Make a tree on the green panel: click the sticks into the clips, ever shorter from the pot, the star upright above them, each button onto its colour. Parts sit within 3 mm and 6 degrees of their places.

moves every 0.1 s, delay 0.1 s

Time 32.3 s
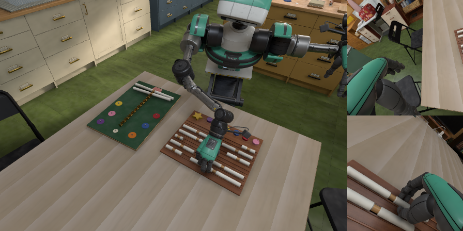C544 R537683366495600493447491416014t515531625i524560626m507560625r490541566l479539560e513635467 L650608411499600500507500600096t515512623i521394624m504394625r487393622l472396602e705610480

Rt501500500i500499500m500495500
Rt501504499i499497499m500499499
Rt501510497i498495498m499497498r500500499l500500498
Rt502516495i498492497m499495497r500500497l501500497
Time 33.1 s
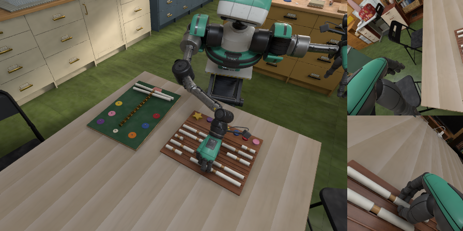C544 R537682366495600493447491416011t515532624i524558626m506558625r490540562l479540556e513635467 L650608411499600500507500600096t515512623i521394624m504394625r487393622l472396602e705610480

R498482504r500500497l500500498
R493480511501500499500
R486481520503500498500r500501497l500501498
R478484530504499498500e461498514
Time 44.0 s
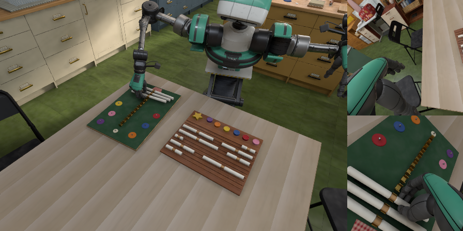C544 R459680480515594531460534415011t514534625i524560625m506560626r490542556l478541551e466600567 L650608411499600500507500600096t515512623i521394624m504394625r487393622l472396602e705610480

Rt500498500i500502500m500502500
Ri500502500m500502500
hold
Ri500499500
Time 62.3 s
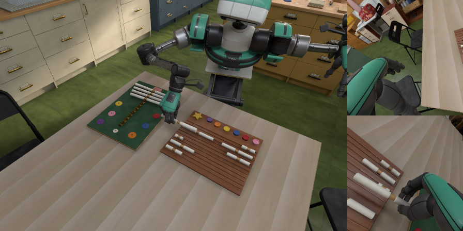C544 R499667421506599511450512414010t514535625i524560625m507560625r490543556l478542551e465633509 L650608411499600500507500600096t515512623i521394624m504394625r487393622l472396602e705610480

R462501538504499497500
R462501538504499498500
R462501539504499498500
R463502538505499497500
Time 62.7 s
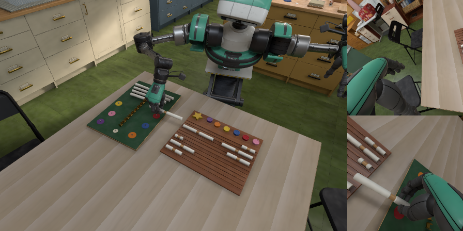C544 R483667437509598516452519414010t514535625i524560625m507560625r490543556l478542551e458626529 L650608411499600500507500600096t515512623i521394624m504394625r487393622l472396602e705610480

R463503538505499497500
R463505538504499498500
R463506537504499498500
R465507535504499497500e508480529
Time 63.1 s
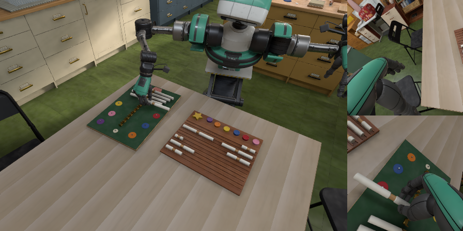C544 R467669454513597523454526415010t514535625i524560625m507560625r490543556l478542551e459614548 L650608411499600500507500600096t515512623i521394624m504394625r487393622l472396602e705610480

R471508528504500497500
R478509521503500498500
R486509514503499499500
R493508508
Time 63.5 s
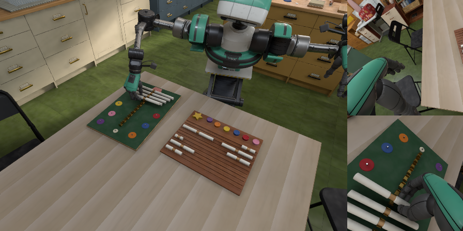C544 R455672466516595528456532416010t514535625i524560625m507560625r490543556l478542551e461607558 L650608411499600500507500600096t515512623i521394624m504394625r487393622l472396602e705610480

R497505503501500500500
hold
hold
hold
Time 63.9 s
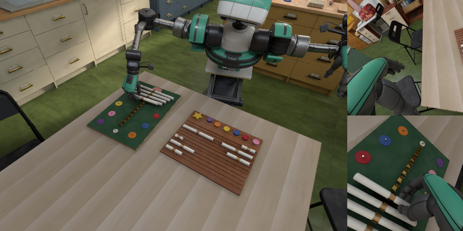C544 R453674469516594530457534416010t514535625i524560625m507560625r490543556l478542551e462607558 L650608411499600500507500600096t515512623i521394624m504394625r487393622l472396602e705610480

hold
R500503500500501499500
R500507500500502498500
R500509501500502498500t503517494
R500509501
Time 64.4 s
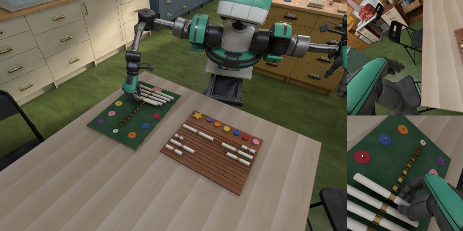C544 R453676469519594530456535417010t514535625i524560625m507560625r490543556l478542551e461607558 L650608411499600500507500600096t515512623i521394624m504394625r487393622l472396602e705610480

R500509500
R500508500
R500505500
hold
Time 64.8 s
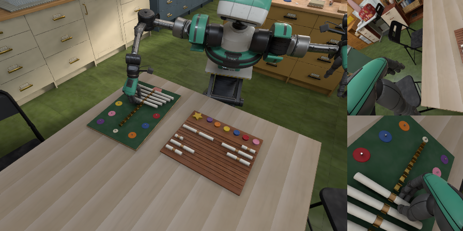C544 R453680469519594530456535417010t515535625i524560625m507560625r490543556l478542551e461608557 L650608411499600500507500600096t515512623i521394624m504394625r487393622l472396602e705610480

hold
hold
Rt502512497i499494499m499494498
Rt501503499i500498499m500498499
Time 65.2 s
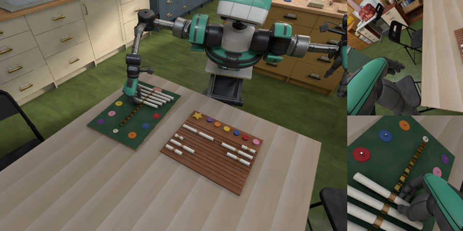C544 R453680469519594530456535417010t515535625i524560625m507560625r490543556l478542551e461608557 L650608411499600500507500600096t515512623i521394624m504394625r487393622l472396602e705610480

Rt500499500i500501500m500501500
Rt500499500i500502500m500502500
Rt500499500i500502500m500502500
Rt500498500i500503500m500503500
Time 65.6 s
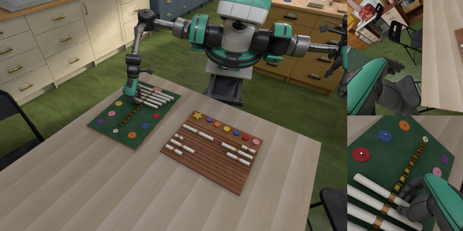C544 R453680469519594529456535417014t515532625i524562626m507562626r490543556l478542551e461608557 L650608411499600500507500600096t515512623i521394624m504394625r487393622l472396602e705610480

hold
Rt500497500i499500500m500501500r500499502l500499501
Rt500499500i500499500m500499500
Ri500499500r500498506l501498505
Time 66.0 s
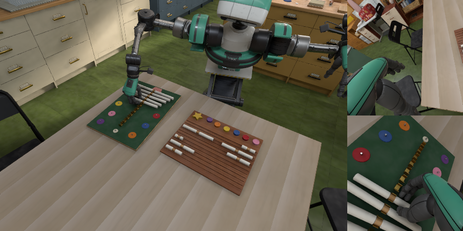C544 R453680469519594529456535417019t515530625i524563626m507564626r490542557l478541551e461608557 L650608411499600500507500600096t515512623i521394624m504394625r487393622l472396602e705610480

R500499500t500500499
R500497500m499500500r500499503l500499503
R500495500r500500502l500500502
R500491501t500501500r500500502
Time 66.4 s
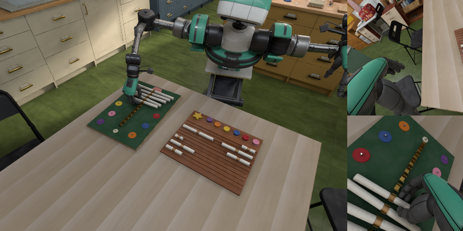C544 R453679469519594529456535417018t515530624i524563626m506563626r490541562l478539556e461608557 L650608411499600500507500600096t515512623i521394624m504394625r487393622l472396602e705610480

R501487500l500500502
R506482497499500501500r500500502
R513479492497500502500r500500502l500500502
R524480484496501503500
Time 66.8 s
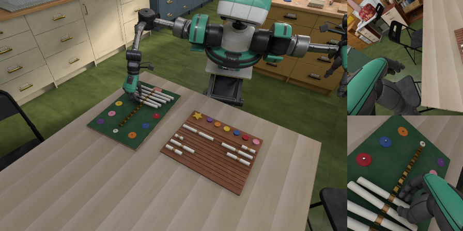C544 R455673468518594528455533417017t515531624i524563626m506563626r490541564l478539558e461607558 L650608411499600500507500600096t515512623i521394624m504394625r487393622l472396602e705610480

R534483477495501503500r500500502
R540487473495501504500l501500501
R543490472495501504500
R544493471494501503500
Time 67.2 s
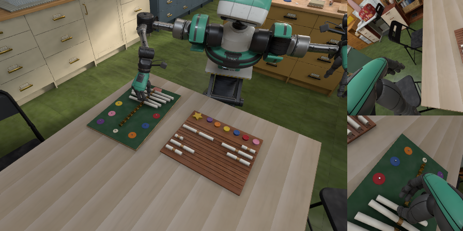C544 R469667457513597521452525416017t515531625i524563626m506563626r490541566l479539559e460610554 L650608411499600500507500600096t515512623i521394624m504394625r487393622l472396602e705610480

R544495470494501503500
R545498470494501504500
R545499470494501504500e501528454
R545500470495501504500e505527451
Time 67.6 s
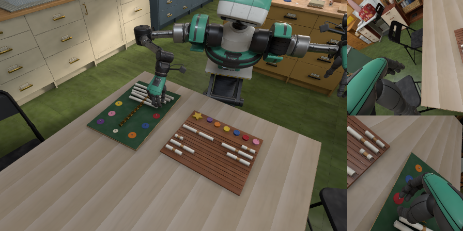C544 R488666444508599512450515415017t515531625i524563626m506563626r490541566l479539560e458621538 L650608411499600500507500600096t515512623i521394624m504394625r487393622l472396602e705610480

R545501470495501504500e510525449
R544503471494501504500
R544505471494501504500
R543507471494501503500
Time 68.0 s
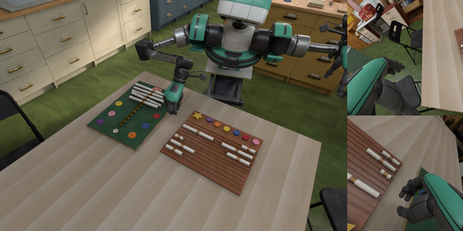C544 R506666431503600504448505415017t515531625i524563626m506563626r490541566l479539560e462632517 L650608411499600500507500600096t515512623i521394624m504394625r487393622l472396602e705610480

R540508473494501503500
R533510478494501504500
R525511484495501503500
R515510491496500502500
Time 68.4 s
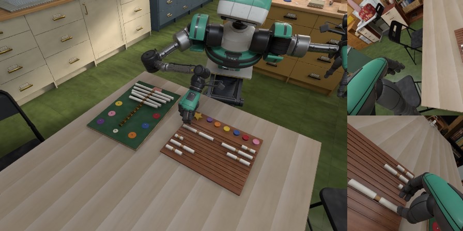C544 R522670420497600496447495415017t515531625i524563626m506563626r490541566l479539560e472640499 L650608411499600500507500600096t515512623i521394624m504394625r487393622l472396602e705610480

R507509497497500502500e503502496
R502505499
hold
hold
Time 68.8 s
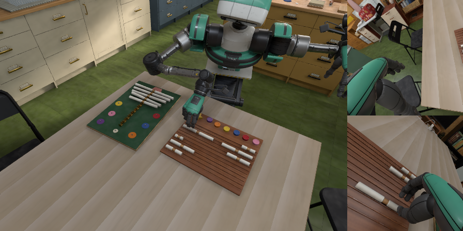C544 R524673418495600493447491416017t515531624i524563626m506563626r490541566l479539560e475642496 L650608411499600500507500600096t515512623i521394624m504394625r487393622l472396602e705610480

hold
R500509500t500498500i500501500m500501500
R500517499
R499519499
R500517500500500499500
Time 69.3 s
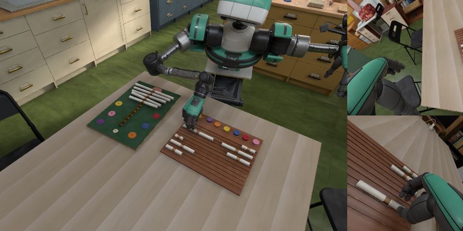C544 R524677418495600493447491416019t515530625i524564626m506564626r490541566l479539560e475643497 L650608411499600500507500600096t515512623i521394624m504394625r487393622l472396602e705610480

R500513501
R500510501
hold
R500502500
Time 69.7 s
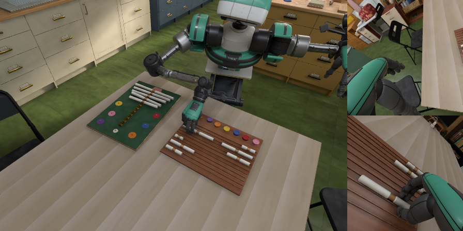C544 R524683418496600493447492416020t515529624i524564626m506564626r490541566l479539560e475645498 L650608411499600500507500600096t515512623i521394624m504394625r487393622l472396602e705610480

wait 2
Rt501505500i500494500m500494500
hold
Rt501505500i500494500m500494500
Rt501507499i499499499m500499499
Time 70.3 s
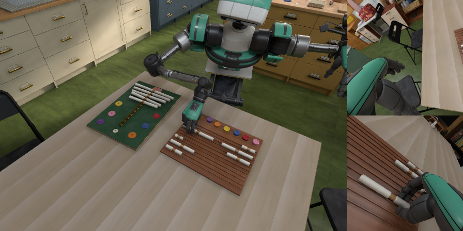C544 R525683418496600493447492416015t514530625i524560626m506560626r490541566l479539560e475645498 L650608411499600500507500600096t515512623i521394624m504394625r487393622l472396602e705610480

hold
Rt501508499
Rt501504499
Rt501508498i500496499m500496499r500500499l500500499
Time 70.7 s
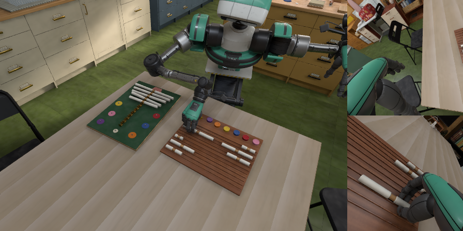C544 R525683418496600493447492416014t514531625i524560625m506560625r490541566l479539560e475645498 L650608411499600500507500600096t515512623i521394624m504394625r487393622l472396602e705610480

Rt502513496i499494499m500494498r500500497l500500497
Rt502517495i499492498m500492497
R499501500r500500497l501500497
R499498500r500500497l501501498
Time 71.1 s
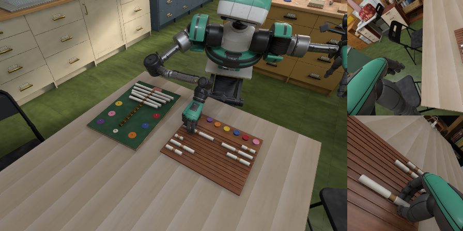C544 R525683418496600493447492416012t515533625i524559626m506559625r490541564l479539557e475645498 L650608411499600500507500600096t515512623i521394624m504394625r487393622l472396602e705610480

R499493500l501501498
R500486500r500500497l500500498
R498482502
R492479505502500499500r499500497l500500498
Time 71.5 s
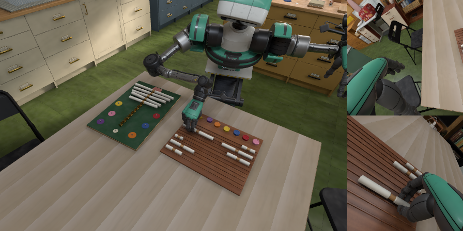C544 R524680418496600493447492416011t515533625i524559626m507559625r490541561l479540555e475644498 L650608411499600500507500600096t515512623i521394624m504394625r487393622l472396602e705610480

R482479510504499498500e486485511
R470481516505499497500r500501497l500501498e479482523
R462484522505499497500e476482534
R457487525506498497500
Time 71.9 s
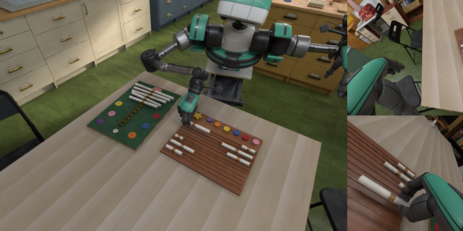C544 R517672422499600497447497415011t515533625i524559626m507559625r490541558l479540553e469639503 L650608411499600500507500600096t515512623i521394624m504394625r487393622l472396602e705610480

R455491527506498497500i499492497r499501499l500501499
R454494527506499496500
R454495527506499496500
R454497527506498497500
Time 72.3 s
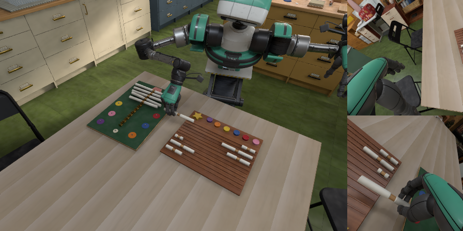C544 R498668433503600506449507414011t515533625i524559625m507559625r490542556l478541551e460631521 L650608411499600500507500600096t515512623i521394624m504394625r487393622l472396602e705610480

R454499526506499497500
R454500526506499496500
R453501526506499496500
R453503527506499497500
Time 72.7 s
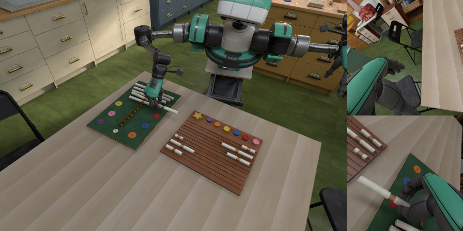C544 R479667445509599514451517414011t515533625i524559625m507559625r490542556l478542551e458620540 L650608411499600500507500600096t515512623i521394624m504394625r487393622l472396602e705610480

R454505526505499497500
R456507525505499497500
R462509522506499497500
R469511518506499497500
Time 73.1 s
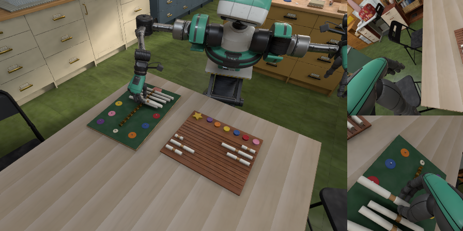C544 R460669457513597522454526415011t515533625i524559625m507559625r490542556l478542551e459611552 L650608411499600500507500600096t515512623i521394624m504394625r487393622l472396602e705610480

R478511512504499498500
R488510507503499498500
R495507503
R498503500501500500500
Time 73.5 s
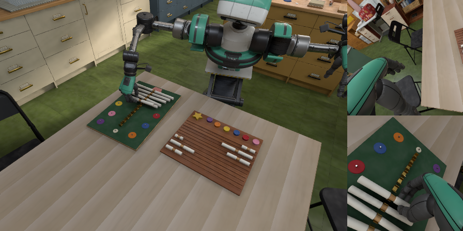C544 R450673463517594529457533416011t515533625i524559625m507559625r490542556l478542551e460610553 L650608411499600500507500600096t515512623i521394624m504394625r487393622l472396602e705610480

R500500500
hold
hold
hold
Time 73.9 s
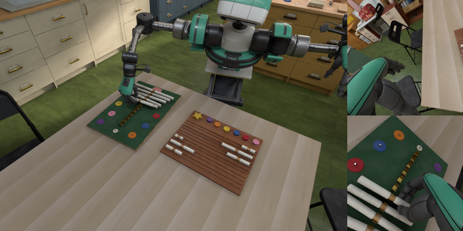C544 R450674463517594530457534417011t515533625i524559625m507559625r490542556l478542551e460610553 L650608411499600500507500600096t515512623i521394624m504394625r487393622l472396602e705610480

R500504499500501500500
R499508499501502500500
R499510499
R500510500
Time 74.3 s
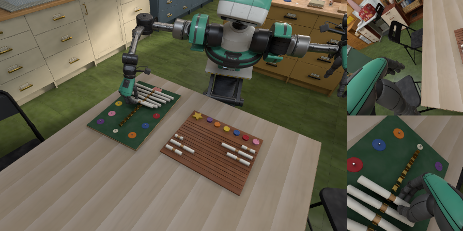C544 R449677463517594530455535418011t515533625i524559625m507559625r490542556l478542551e459611552 L650608411499600500507500600096t515512623i521394624m504394625r487393622l472396602e705610480

R500509500
R500508500
hold
hold
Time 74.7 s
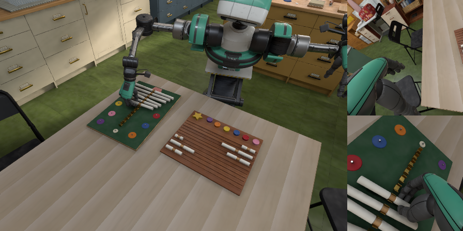C544 R449680463517594531455535418011t515533625i524558625m507559625r490542556l478542551e459612551 L650608411499600500507500600096t515512623i521394624m504394625r487393622l472396602e705610480

hold
Rt502508498i499497499m499496498
Rt501500500i500499500m500499500
Rt500499500i500501500m500501500
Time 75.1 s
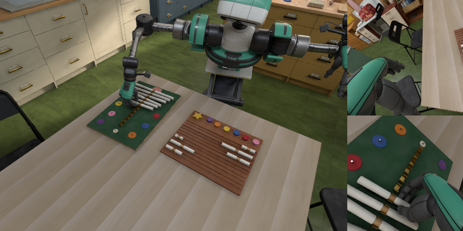C544 R449680463517594531455535418011t515533625i524559625m506559625r490542556l478542551e459612551 L650608411499600500507500600096t515512623i521394624m504394625r487393622l472396602e705610480

R500500500t500499500i500502500m500502500
Rt500499500i500502500m500503500
Rt500498500i500503500m500503500
Ri500502500
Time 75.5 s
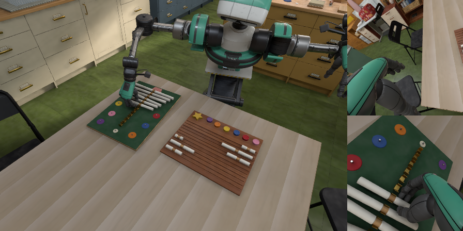C544 R449680463517594531455535418016t515531625i524561625m507562626r490542556l478542551e459612551 L650608411499600500507500600096t515512623i521394624m504394625r487393622l472396602e705610480

Rr500499502l500499501
Rt500500499r500500503
Rr500500503l500499501
R500499500r500500503l501498503
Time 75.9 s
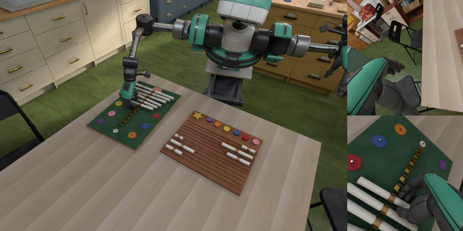C544 R449680463517594531455535418019t515530625i524563625m507563626r490542558l478541552e459612551 L650608411499600500507500600096t515512623i521394624m504394625r487393622l472396602e705610480

R500497500t500501500i499500500r500500504l501499505
R500493500
R500488500r500500503l501499503
R504485498499500500500r500500502l500500502
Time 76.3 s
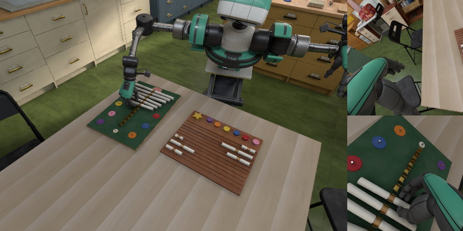C544 R449679462517594531455535418018t515530624i524563625m507563626r490542563l478539557e459612551 L650608411499600500507500600096t515512623i521394624m504394625r487393622l472396602e705610480

R510482495r500500502l500500502
R520482489498500501500
R531484482497501502500r500499501
R540486478496501503500l501500501
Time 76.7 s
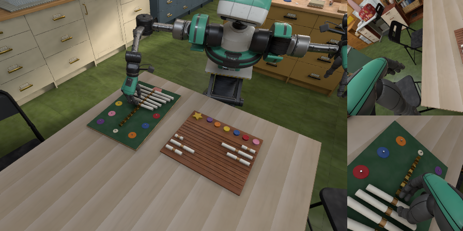C544 R455672459516595528455532417017t515531624i523563625m507563626r490542565l478539559e459612551 L650608411499600500507500600096t515512623i521394624m504394625r487393622l472396602e705610480

R544489475496501502500r500499501
R546492474496501502500m500499500
R546493473496500502500e498520467
R546494473496500502500
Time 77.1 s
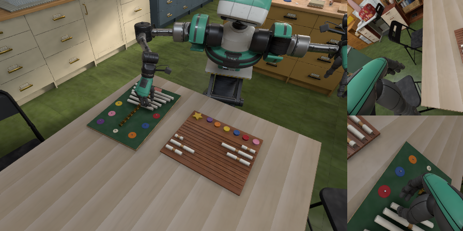C544 R474668448513597522452525416017t515531624i523563625m507563626r490540566l479539560e458619542 L650608411499600500507500600096t515512623i521394624m504394625r487393622l472396602e705610480

R547495473496501503500
R547497473496501503500
R547498473496500502500
R546499473497500502500
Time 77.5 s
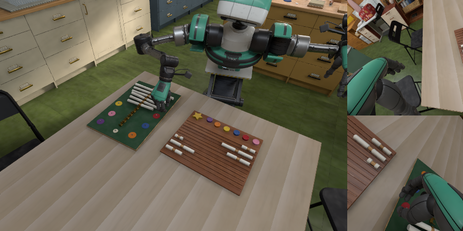C544 R494666436509598516451518415017t515531624i523563625m507562626r490540566l479539560e459628525 L650608411499600500507500600096t515512623i521394624m504394625r487393622l472396602e705610480

R546498473496501502500e518514453
R547499473496501502500e521510454
R547500473496501503500
R547501473496500503500
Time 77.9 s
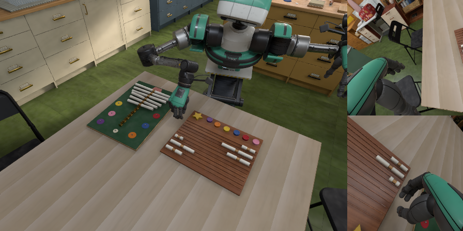C544 R513665424506599511449513415017t515531624i523563625m507562626r490540566l479539560e467634505 L650608411499600500507500600096t515512623i521394624m504394625r487393622l472396602e705610480

R547501473495500502500
R546501473495501502500
R546502473496501502500e535501464
R547503473496501502500e537499467
